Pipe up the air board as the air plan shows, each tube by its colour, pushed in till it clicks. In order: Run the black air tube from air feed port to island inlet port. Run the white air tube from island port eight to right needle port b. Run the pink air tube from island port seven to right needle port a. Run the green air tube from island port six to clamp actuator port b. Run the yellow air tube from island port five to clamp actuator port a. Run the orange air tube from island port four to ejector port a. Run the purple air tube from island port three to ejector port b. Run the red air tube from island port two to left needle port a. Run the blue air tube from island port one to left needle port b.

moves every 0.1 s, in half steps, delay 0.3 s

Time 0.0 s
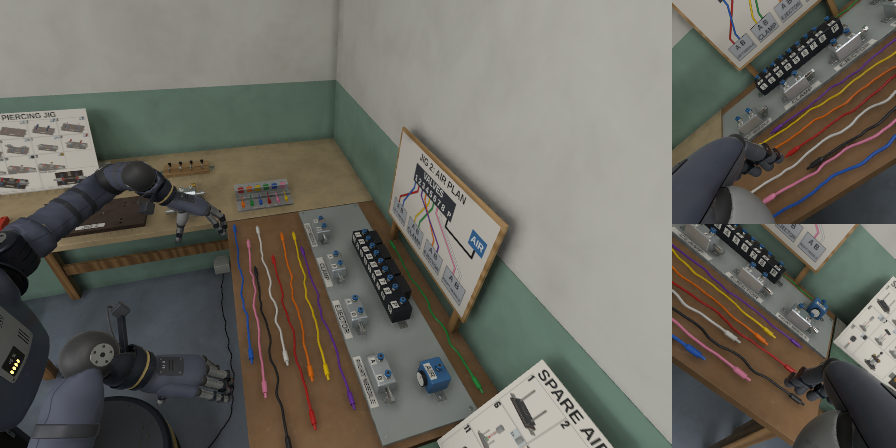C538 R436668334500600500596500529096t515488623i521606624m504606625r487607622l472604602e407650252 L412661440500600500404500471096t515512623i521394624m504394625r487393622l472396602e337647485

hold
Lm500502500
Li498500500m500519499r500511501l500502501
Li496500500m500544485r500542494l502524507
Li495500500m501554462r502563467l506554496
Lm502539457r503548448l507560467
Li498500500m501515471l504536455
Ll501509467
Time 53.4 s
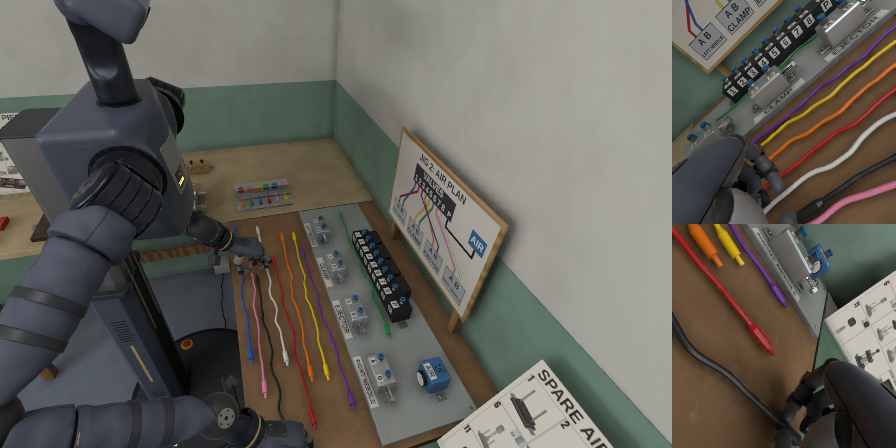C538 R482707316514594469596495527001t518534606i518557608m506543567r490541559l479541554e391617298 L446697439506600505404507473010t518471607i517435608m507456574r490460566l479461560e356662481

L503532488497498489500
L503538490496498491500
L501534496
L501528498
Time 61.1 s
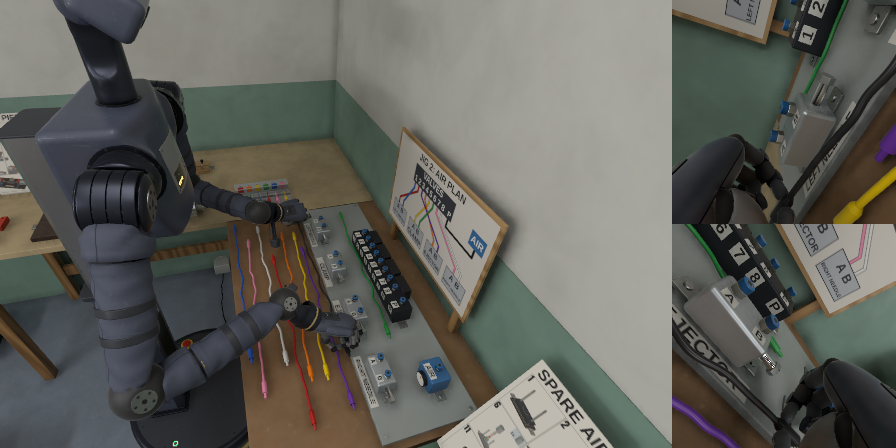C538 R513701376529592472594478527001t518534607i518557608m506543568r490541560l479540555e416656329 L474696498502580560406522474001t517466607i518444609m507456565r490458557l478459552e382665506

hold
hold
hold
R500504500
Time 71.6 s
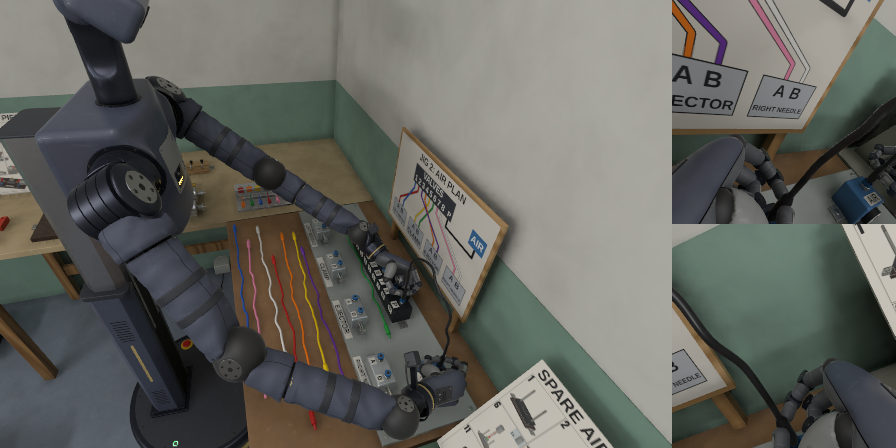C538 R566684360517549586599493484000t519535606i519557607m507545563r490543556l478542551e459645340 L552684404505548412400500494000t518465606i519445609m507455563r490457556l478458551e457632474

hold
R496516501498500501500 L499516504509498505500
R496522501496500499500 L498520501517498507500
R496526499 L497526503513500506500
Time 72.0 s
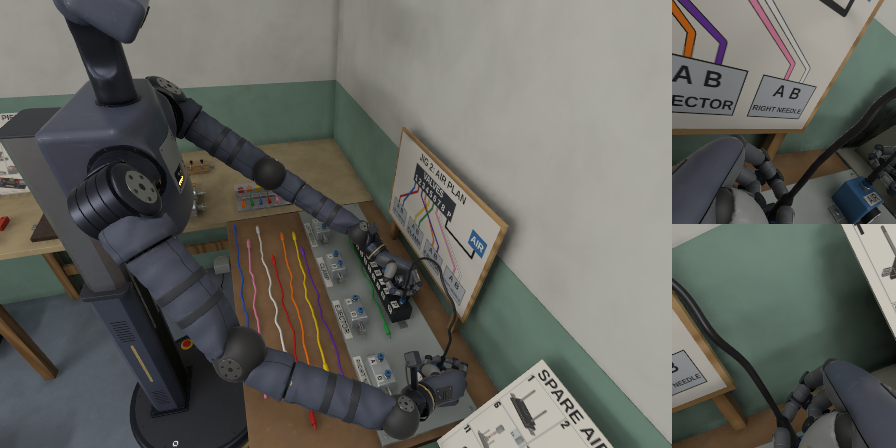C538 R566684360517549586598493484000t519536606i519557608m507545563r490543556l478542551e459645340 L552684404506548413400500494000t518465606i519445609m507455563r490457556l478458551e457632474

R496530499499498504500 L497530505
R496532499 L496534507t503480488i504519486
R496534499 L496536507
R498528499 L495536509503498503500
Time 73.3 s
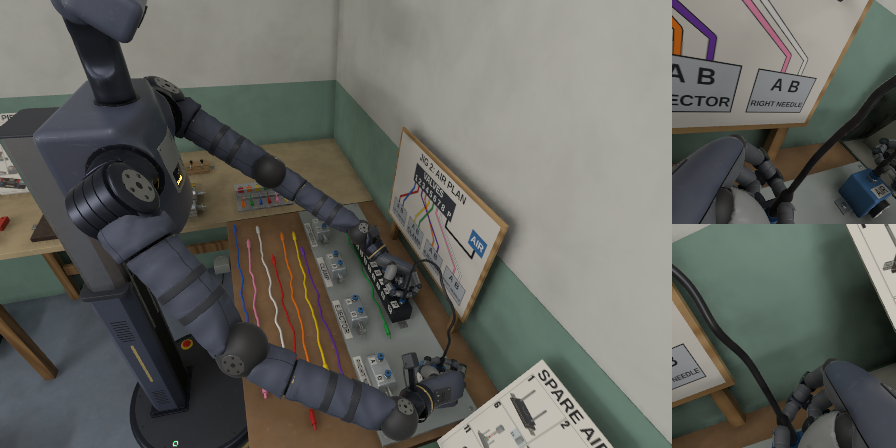C538 R565686360517549585598491485000t520537606i518557608m507545563r490543556l478542551e461645341 L552685404505555416400499493000t520464604i519444608m507455563r490457556l478458551e459630472

hold
hold
hold
hold
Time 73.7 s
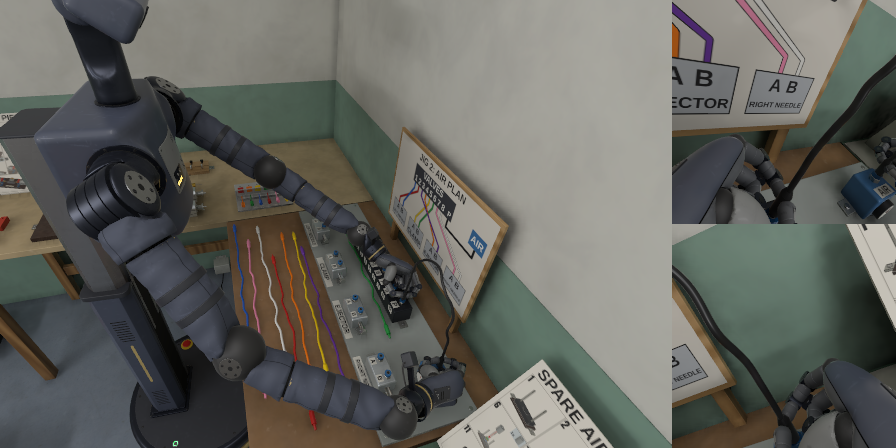C538 R565685361518549585598491485000t519537606i518558608m507545563r490543556l478542551e459646341 L552686404507556418400502493000t521464604i519444608m507455563r490457556l478458551e458631474

L492530508
R500502500500500500500 L495516505499500502500
R499500502 L498504501498500499500t499487494i503515491e503500519
L498502501t500495498i501506497e502500515
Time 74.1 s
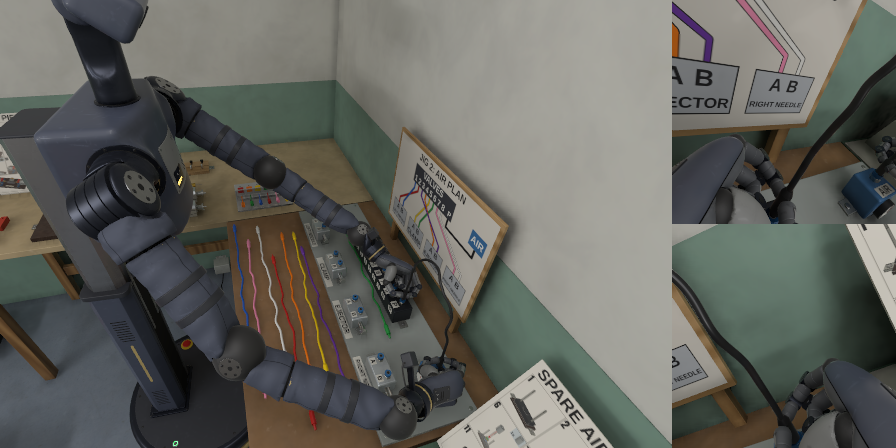C538 R565685361518549585598491485000t519537606i518558608m507545563r490543556l478542551e459646341 L552686404507556418400502493000t521464603i519444608m507455563r490457556l479458551e458631473

Lt501501500i500499500e498502506
Lt501502501i500498500
L498504499t500503500i500498499
Lt500504500i500497499
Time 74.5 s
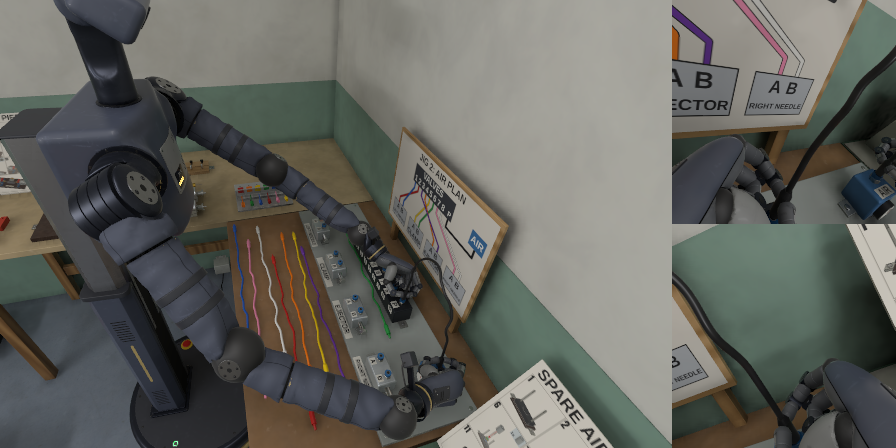C538 R565685361518549585598491485000t518537606i519557608m507545563r490543556l478542551e458646340 L552686404507556418400503493000t521464604i519444608m507455563r490457556l478458551e459630476

Rt502514492i503484490l500500499 Lt497508501i499491499m500501505r500502503l501502503
Rt501509495i502488493m500501499r500501499 Lt497506502i499493500m500500506r500501503l500502503
Rt502508496i502490494 Lt497502502m499500506r500502506l501502507
Rt502510494i503488492 Lt498499501m499500506r500501504l500502506
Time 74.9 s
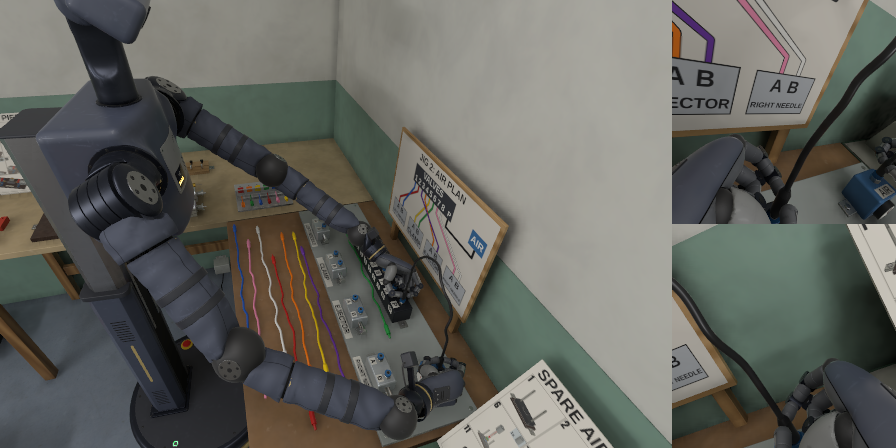C538 R565685361517549585598491485000t518537606i519557608m507545563r490543556l478542551e458646340 L552686404507556417400502493005t522468604i518441607m507455563r490457556l478458551e459631476

Rt502512493i503486491 Ll500501505
Rt502514492i502484490m500499501 Lm500500503r500500502l499501506
Rt502516490i502483488 Lr500500502l499500506
Rt502518489i503481487 Lm500500501r500500502l499500505
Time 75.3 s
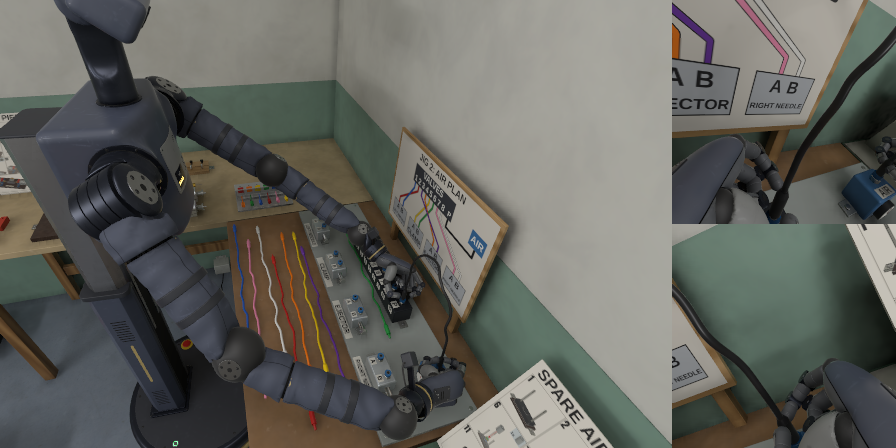C538 R565685361518549585598491485000t519537606i520558608m507546562r490544555l478542550e458646340 L552686404507556418400503493012t518472606i518434607m506456571r490459562l479461557e459630475

hold
Lr500501501l500500502
Rt502513493i503485491m500501499 L497498503l500500502
Rt501509496i501489494m500501498r499501499l500501499 L495494509499500502500
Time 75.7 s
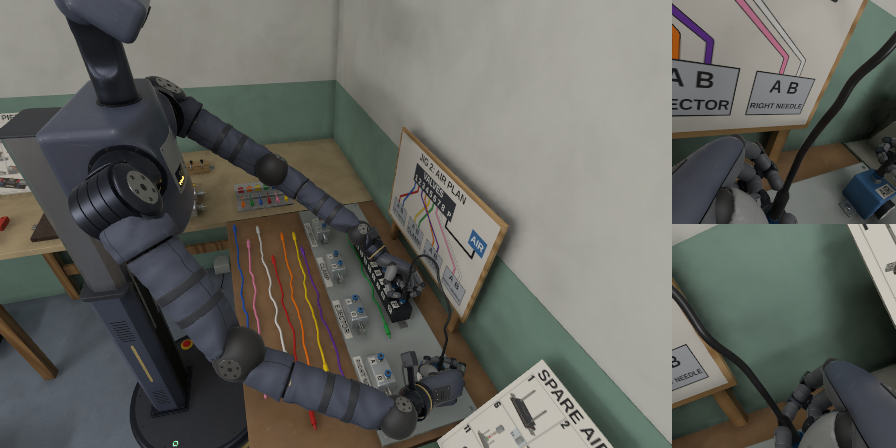C538 R565685361517549585598491485000t519537605i519557608m507545563r490544555l478542550e458646341 L552686404507556418400503493012t518472606i518434607m506456574r490459565l479461562e459630475

Rt502507497i502491495r500500499 L496490514499500504500l500501500
Rm500499500l501500500 L498490516l500501499
Rt502509495i502490494r500500501l501499501 L499492510498498501500l501501498
Rt502511494i502488493m500500501 L498496506l501500498
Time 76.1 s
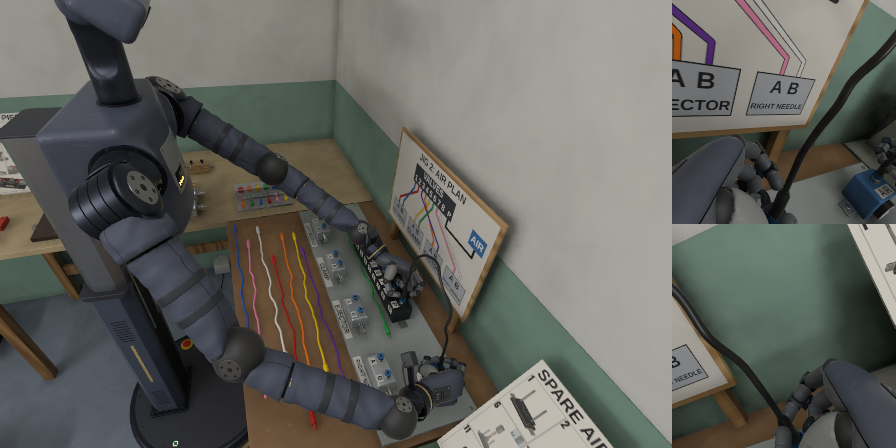C538 R565685361518549585598491485000t519537605i518557608m507546562r490544555l478542550e458646341 L552685404507556418400502493012t518472606i518434607m506456574r490460566l479461565e460630478

Rt502513493i503486491r500500501
Rt502514492i502484490m500500501 Ll500500498
Rt502516491i502483489
Rt502518490i504482488 Ll500500499
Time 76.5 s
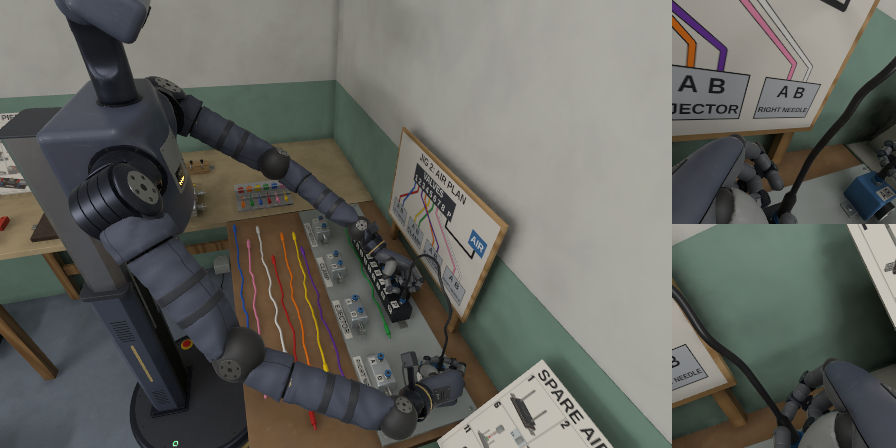C538 R565685361517549585598491485000t520537606i520557608m507545562r490544555l478542550e458646340 L552684407506556417400500492012t518472606i518434607m506456574r490460566l479462563e460629482

L500498500l500499499
L501498496499502504500
Rt503515491i504483489 L500500492497502505500
Rt503517490i504481488 L500500492497500505500
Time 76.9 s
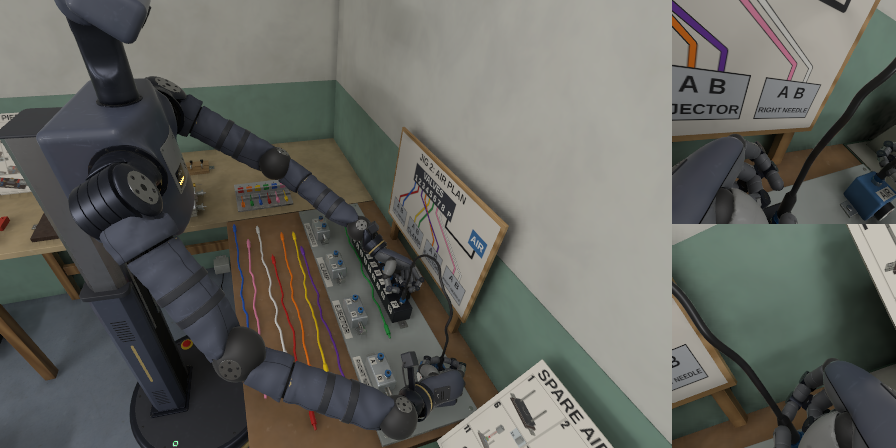C538 R565685361518549585598491485000t519537605i519557608m507545563r490543556l478542551e458646340 L552684407506556417400500492012t518472606i518434607m506456574r490460566l479462561e460629482

Rt503516491i504483489 L500500494497500505500
Rt503516490i504482488
Rt503517490
hold
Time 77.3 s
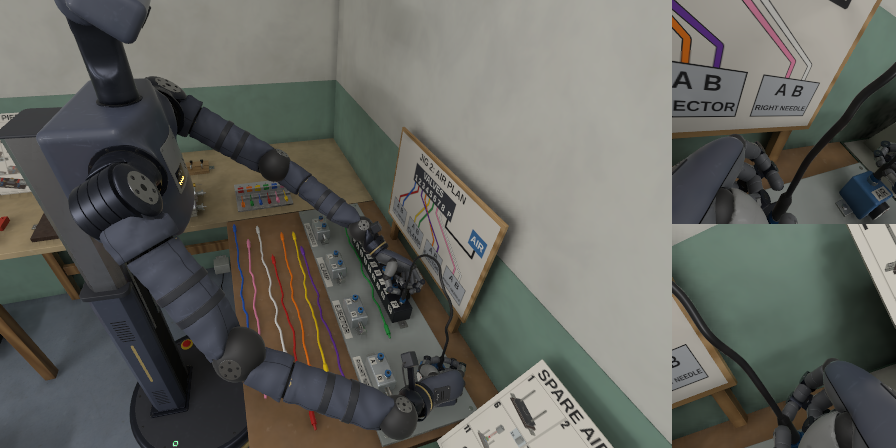C538 R565685361518549585598491485000t519537605i518557608m507545563r490543556l478542551e458646341 L552684405504554416400497493012t518472606i518434607m506456574r490460566l479461560e460629479

Lt500495500i500505500
hold
Li501505500
Li501505500
Li501505500
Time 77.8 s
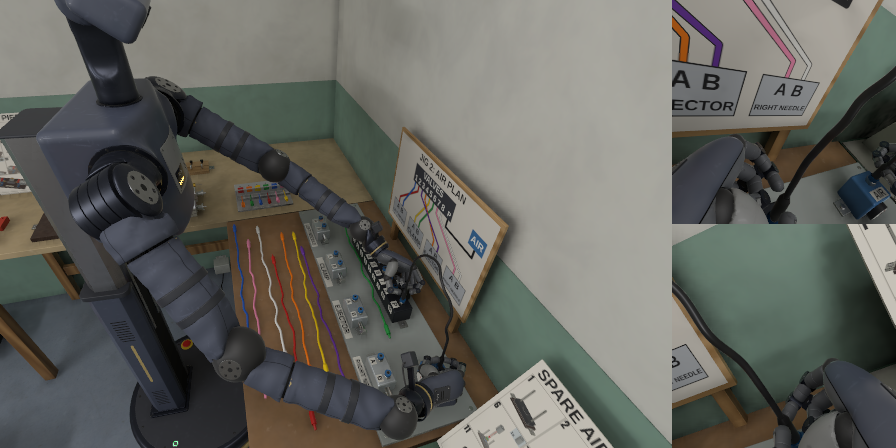C538 R565685361518549585598491485000t519537605i518557608m507545563r490543556l478542551e458646341 L552684405503554416400496493010t518471606i517435608m506456574r490460566l479461560e461628478

Lt500498500i500505500
Lt500497500i500505500
Lt500500499i500501499l500500499
Lt501498498i501503497m500500498r500499498l500500498
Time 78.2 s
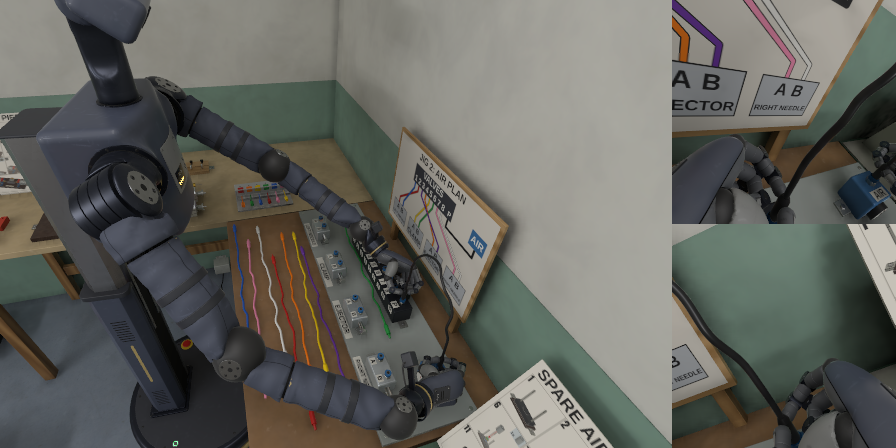C538 R565685361518549585598491485000t519537605i518557608m507545563r490543556l478542551e458646341 L552684405503554416400496493003t518467606i519442608m506456574r490460566l479461560e461628478

Lt501495497i501505496m500500497r500500497l501500497
Lm500500497r500500497
Lt500494498i501506498m500500497r500500497l501499497
Lm500500497r500500497
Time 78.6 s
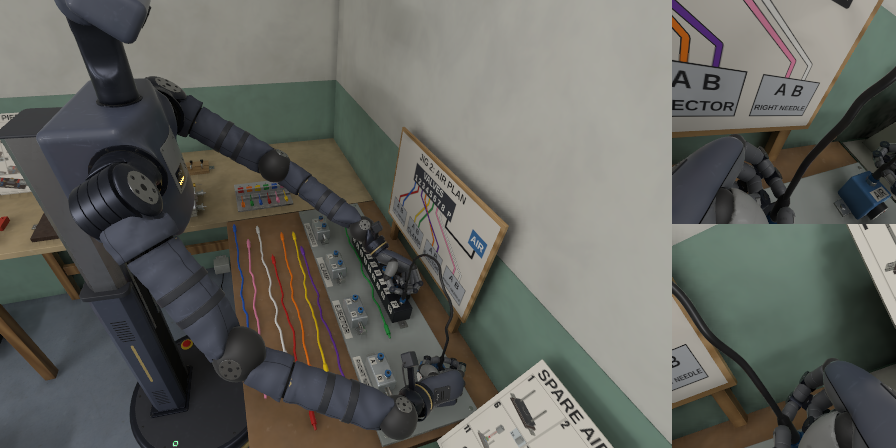C538 R565685361517549585598491485000t519537605i518557608m507545563r490543556l478542551e458646341 L552684405503554416400496493002t518466606i519443607m506456573r490460565l478461559e461628478

Lm500500497r500500497l500500498
Li501506497m500500497r500500497l500500498
L498500499501500498500t501490495i502510494m500500497l500499498
L498500499503500497500t502483491i503516490m500500497r500499498
L498500499503500495500t502482489i503517488l500499498
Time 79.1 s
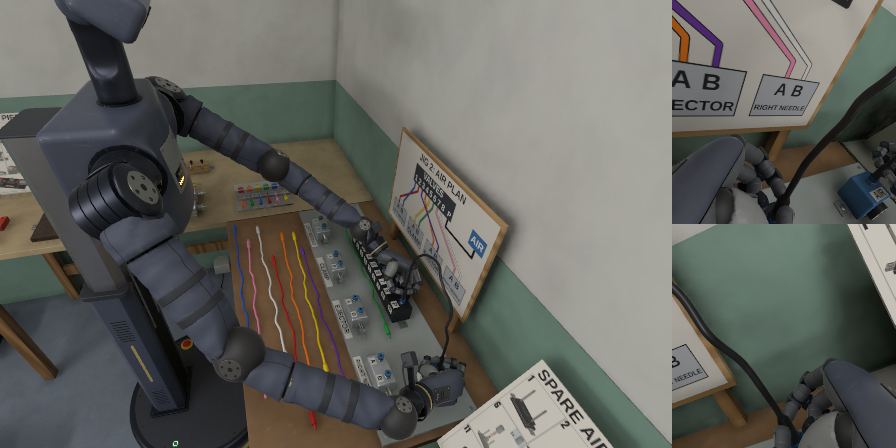C538 R565685361518549585598491485000t519537605i518558608m507545563r490543556l478542551e458646341 L552684405503554416400496493001t517466606i519443608m506456568r490460561l479460555e460628478

L498500499503500495500t502481489i503518487m500499498r500499498
L498500499503500497500t502483491i503517489m500499498
Lt502488494i502513492m500499498r500499498l500499499
Lt501492497i501509495m500499498l500499499
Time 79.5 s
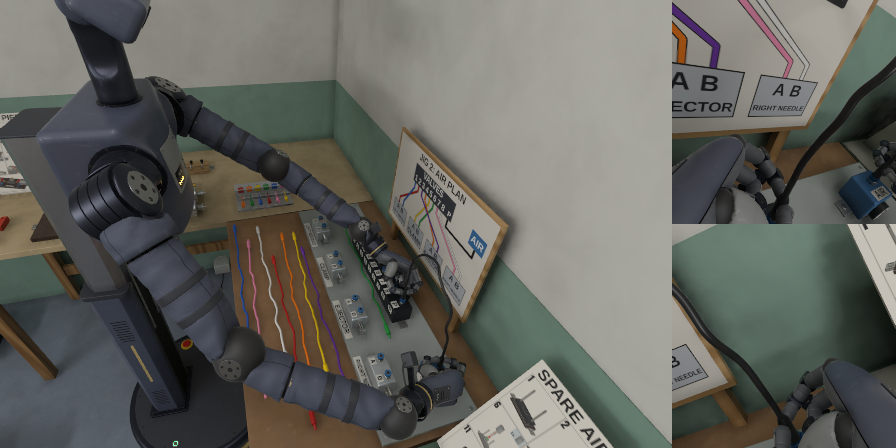C538 R565685361518549585598491485000t519537605i518557608m507545563r490543556l478542551e458646341 L552684405504555417400498493000t517465605i519444608m506456565r490459558l479459553e460629479

Lt502491496i502510494r499499499
Lr499498499
L498504501502500499500i502511494
L496508499503500495500t500492497i499510495m500500501
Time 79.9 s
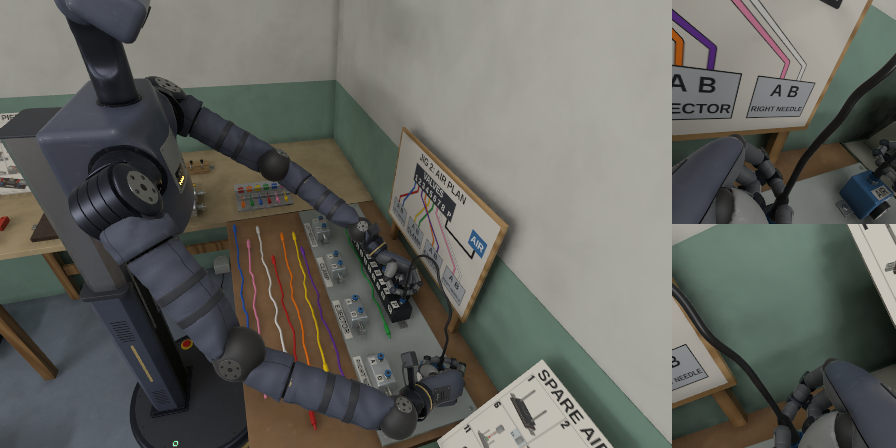C538 R565685361518549585598491485000t519537605i518558608m507545563r490543556l478542551e458646341 L552684405505556417400500493000t517465605i519444608m506455562r490458556l478458551e461628479

L496510499504500493500t500491496i499510494
L496510501503500497500t500489495i501512493
Lt501487494i503514492
Lt501485493i503516490
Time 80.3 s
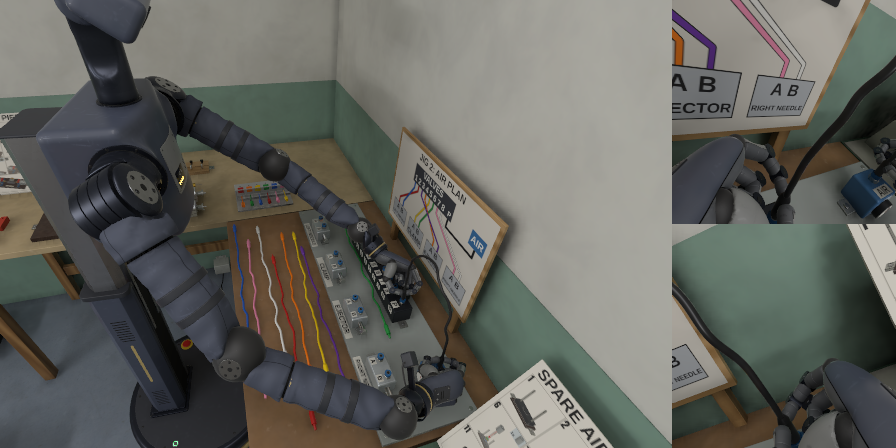C538 R565685361518549585598491485000t519537605i518558608m507545563r490543556l478542551e458646341 L552684405506557418400502493001t519465605i520444608m506454562r490457555l478458551e460629480

Lt502483491i504517488
L496512501501500502500t502481490i504519487
L498516501505500503500t502482490
R499500502 L497520503507500504500
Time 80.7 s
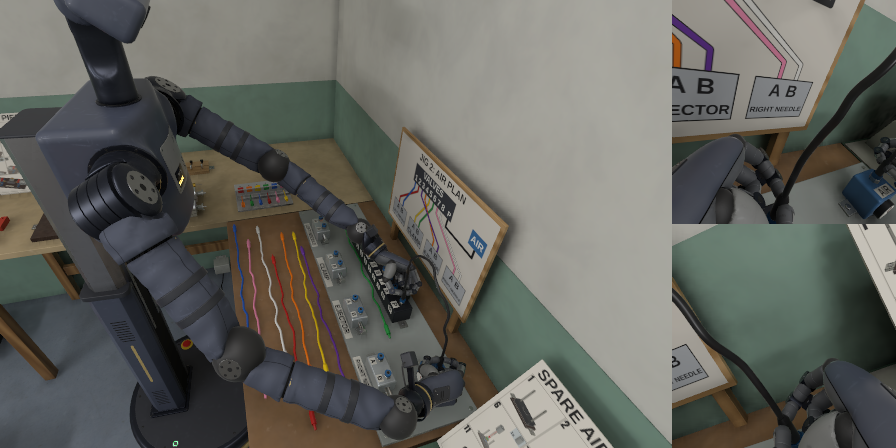C538 R565685361518549585598491485000t519537605i518558608m507545563r490543556l478542551e458646341 L552684405507558419400503493000t518465605i519444608m506454562r490457555l478458551e460629480

L497524505
L494528507
L494524507
L494526509501500502500
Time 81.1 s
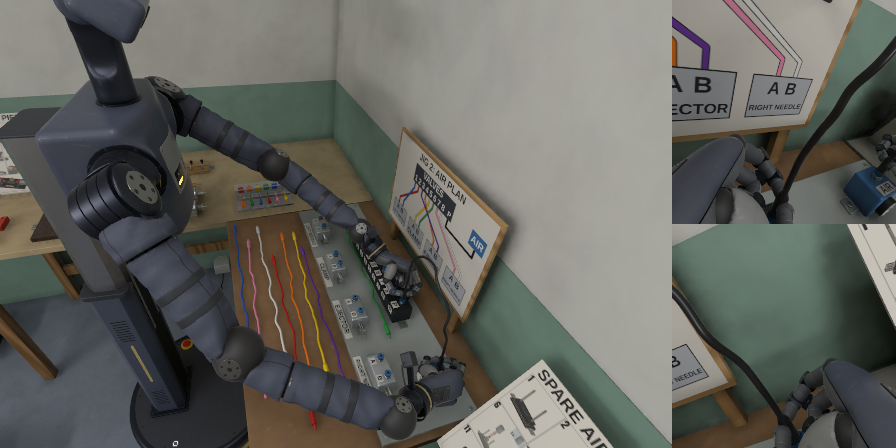C538 R565685361518549585598491485000t519537605i518558608m507545563r490543556l478542551e458646341 L552685404507560420400502494000t519464604i519444608m506454563r490457555l478458551e461628478

hold
hold
hold
R499498502498500499500 L497508503502500501500
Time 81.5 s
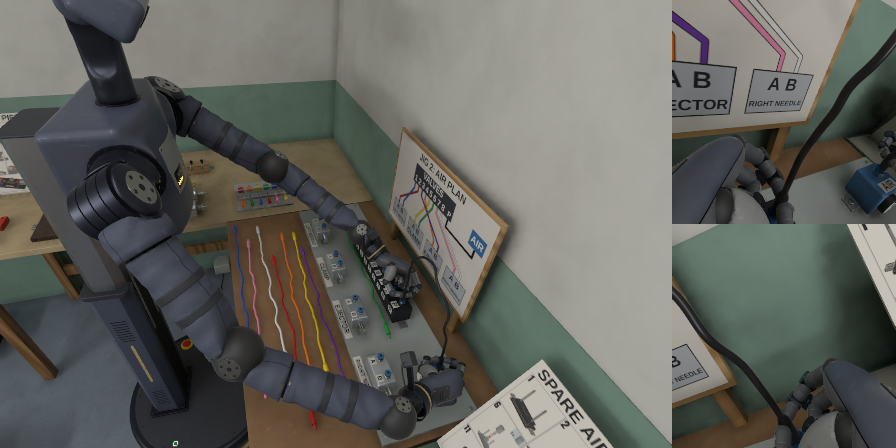C538 R565685361518549585598491485000t519537605i518558608m507545563r490543556l478542551e458646341 L552686404506560420400502494000t519463604i519444607m506454563r490457555l478458551e460629477

R499496502 L500496500504500499500
R499496502498500499500 L501494498
hold
hold
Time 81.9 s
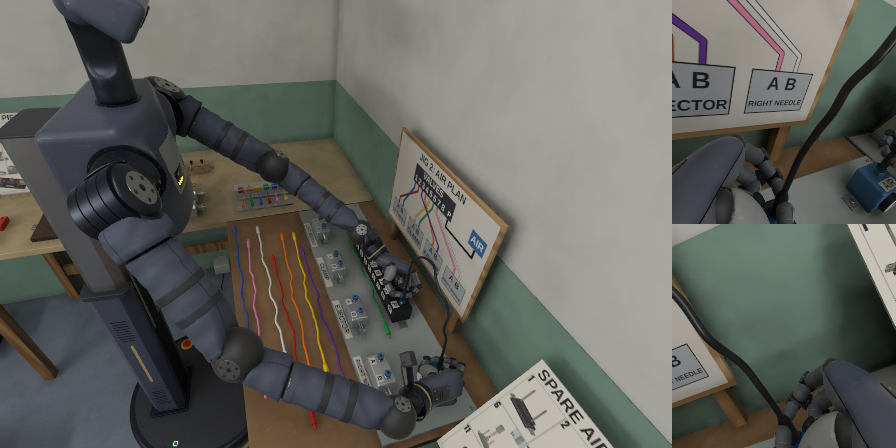C538 R565685361518550585598490485000t519537605i518558608m507545563r490543556l478542551e458646341 L552686404506561421400502494000t519463604i519444607m506454563r490457555l478458551e461628477

L498498499
R499498502
R498508501 L500506500t501484491i503517489
R497516503t504517490i504481487 L498514501t501488495i502513493m500500499
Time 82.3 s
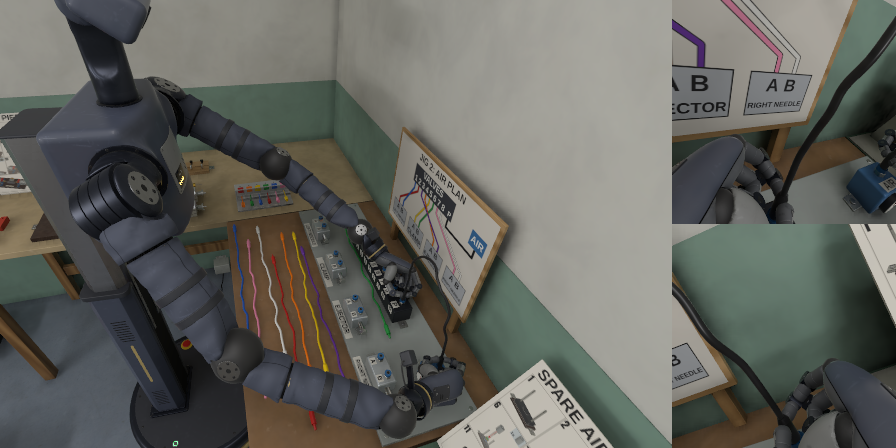C538 R565685361518550585598490485000t519537605i518558608m507545563r490543556l478542551e458647340 L552686404507562422400503494000t519464605i519444608m506454563r490457555l478458551e462627478

R497518503 L498516501t500491497i501510495
Rt503512494i503486492 Lt500493497i500508496
R498510501t500503499i500495498 L500510500t500498499i501503499m500500501
R498504501t499499500i500501500 L500504500t500501500i501500500m500500501
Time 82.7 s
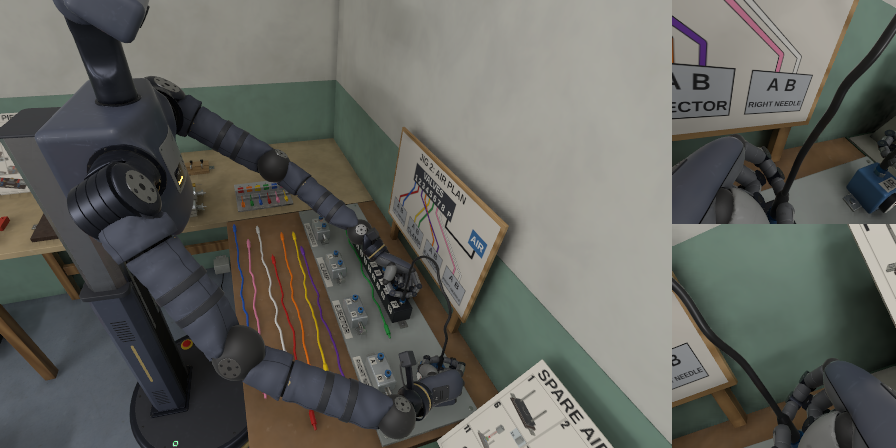C538 R565686361519550585598489485000t520538605i519558608m507545563r490543556l478542551e458646341 L552686404507561421400503493000t519464604i520444608m506454562r490457555l478458551e461628477

R499504502t499497501i500502500 Lt500502501i501498500
Rt500496500i500503500 Lt500503501i500497500
Rt500496501 Lt500504501
Rt500499500 Li499498500
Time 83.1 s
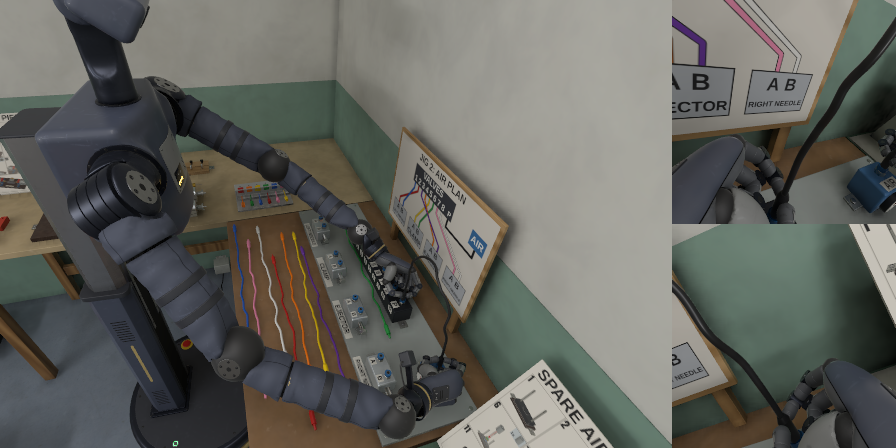C538 R565685361518550585598490485001t520536605i518560608m507545563r490543556l478542551e458646341 L552686404507562422400503494002t519465604i519442608m506454563r490457555l478458551e461628477

Ri500502500m500500501r500499501l500500501 Lt499501500i499497500m500501503r500501502l500501501
Rt499500500i500501500m500499505r500498503l500498503 Lm500502507r500502506l501503503
Rt499498500m500499506r500497504l501497504 Lt498499501m500502507r500501504l500501504
Rt499498501m500500506r500498506l500499504 Lt499500501m500501507r500502506l500501503e496508499
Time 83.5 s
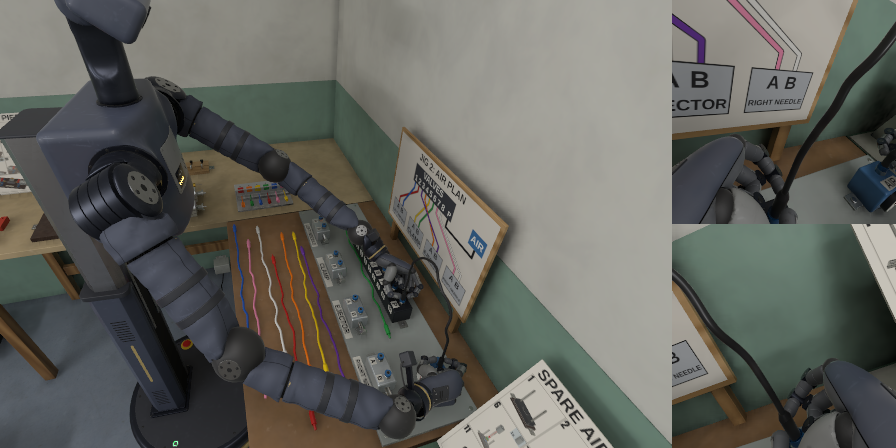C538 R565686361518550585598490485006t520533606i518562608m507545563r490543556l478542551e458647341 L552687404507562422400503494007t519469605i519440608m506454563r490457555l478458551e461628477

Rt499499501m500500506r500499504l501500503 Lm500500504r500501505l500500503e492514498
Ri500500499m500500505 Lr500501503e490516497
Rt499499500r500500502l500500502 Lr500500502l501500503e491516495
Rr500500502 Ll501500503e489516495
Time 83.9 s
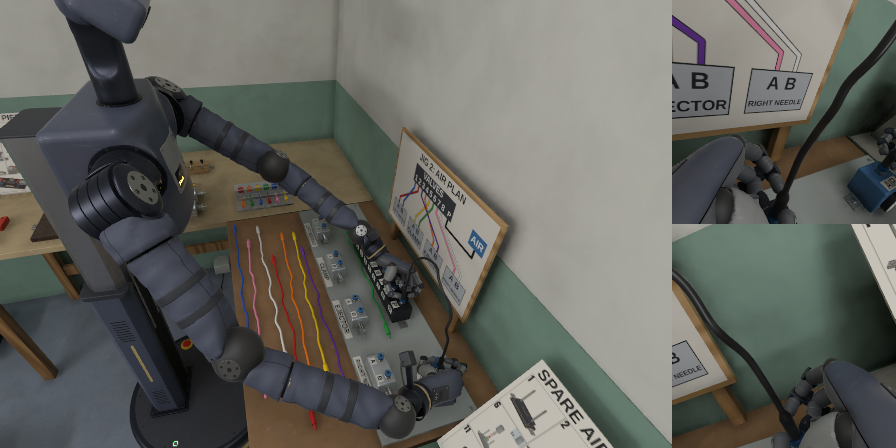C538 R565686361518550585598490485007t519532606i518563608m507544570r490540562l478540555e458647341 L552687404507562422400503494007t518469606i518437608m506457572r490459562l478460555e461628477

Rt499497500i499502500r500500502l500500502 L498500501500500500500t500502500i499498500l501500504e490516497
R499492489t500498500r500500502 L498486516m500500501l500500504e495512532
R496482478 L495470534l500501504e502504571
R490480475l500500501 L481468538502500501500m500500501l500501501e501498587
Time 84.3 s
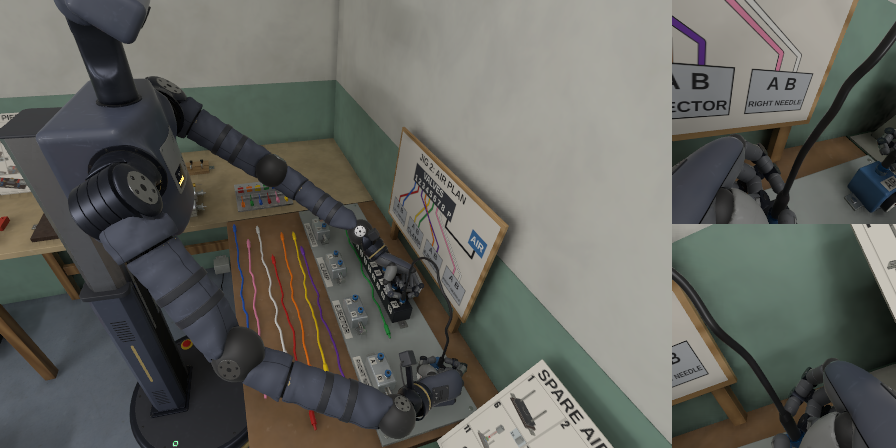C538 R565686361518550585598490485008t518531606i518563607m507544574r490540564l478540558e458647341 L552687404506562422400503494007t518469606i518437608m506457573r490460565l479460558e459631476

R487482478498500499500 L463474529504500501500r500500501l500500499
R487484478 L456478523504500501500
R482484476496498499500 L449482521508498502500l500500499
R468482479485496500500 L432484523516498502500
